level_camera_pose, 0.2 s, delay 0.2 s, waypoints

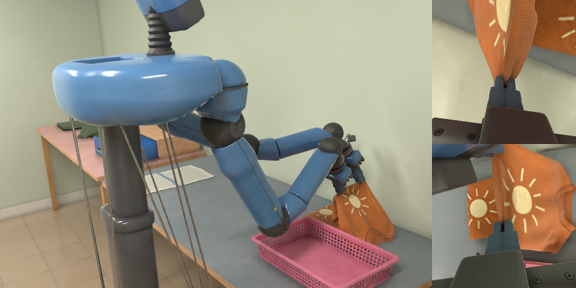R 412 577 1455, 29 83 48, 67 18 -72, 4. L 510 576 1542, 49 86 11, -58 23 78, 4. Base. Camera 759, -2 25 97, 100 6 0
R603644614529583548567518428004 L628644636549586511442523578004 B500500500

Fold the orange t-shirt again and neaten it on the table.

R601647617527584546567518428006 L625647639547588510442522578006
